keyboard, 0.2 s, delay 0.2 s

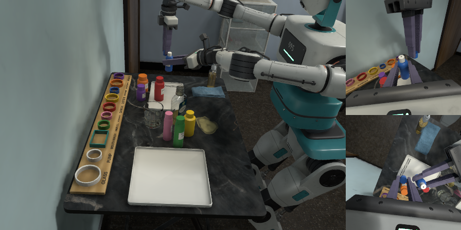R 5 520 1289, -1 100 0, 30 0 -95, 25. L 14 546 1229, -81 35 47, 51 0 86, 31. Base. Camera 710, 4 56 82, 100 -7 0

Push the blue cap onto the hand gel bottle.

R> x11 L> d1 f36 w1 e2 x8
